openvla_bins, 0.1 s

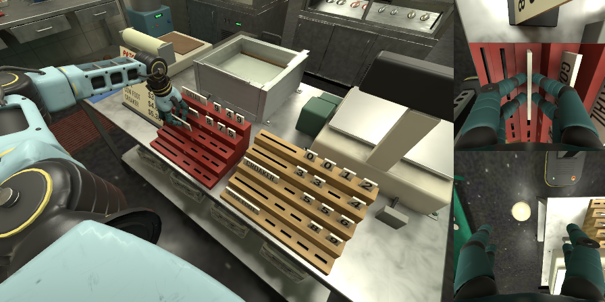R 533 238 139, 0 64 77, -78 -48 40, 112, tips 19 -66 131, 19 66 131, -19 66 131, -19 -66 131. L -178 -117 740, 13 51 85, 61 -71 34, 5, tips 19 10 130, 19 -11 131, -19 -11 131, -19 10 131. Base. Head 39 50. Camera 600, 0 -64 -77

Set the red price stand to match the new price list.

128 128 128 128 128 128 255 128 128 128 128 128 128 128 128 128 128 128 128 131 127 121 128 128 128 38 128 129 128 128 128 128 128 128 128 128 129 128 128 128 128 128 128
